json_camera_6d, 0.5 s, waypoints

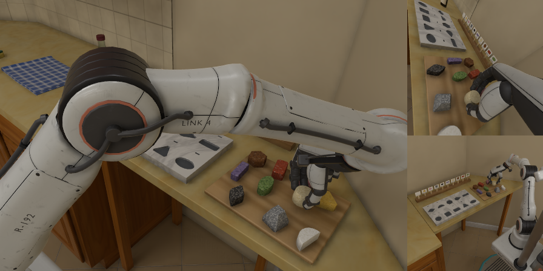R 243 139 738, -5 81 58, -5 -58 81, 39, tips 22 36 176, 33 97 178, 9 97 178, -14 57 89, -30 57 80. Base. Camera 604, 4 -81 -58
{"arm": {"position": [0.243, 0.139, 0.738], "rotation": [-0.997, -0.010, -0.070, -0.051, -0.585, 0.809], "gripper": 0.039, "thumb": [0.022, 0.036, 0.176], "index": [0.033, 0.097, 0.178], "middle": [0.009, 0.097, 0.178], "ring": [-0.014, 0.057, 0.089], "little": [-0.030, 0.057, 0.080]}, "base": [0.000, 0.000, 0.000]}

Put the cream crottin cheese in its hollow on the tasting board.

{"arm": {"position": [0.144, 0.087, 0.779], "rotation": [-0.996, -0.079, 0.032, 0.072, -0.576, 0.814], "gripper": 0.024, "thumb": [0.022, 0.043, 0.175], "index": [0.033, 0.093, 0.177], "middle": [0.009, 0.093, 0.177], "ring": [-0.014, 0.058, 0.082], "little": [-0.030, 0.058, 0.074]}, "base": [0.000, 0.000, 0.000]}
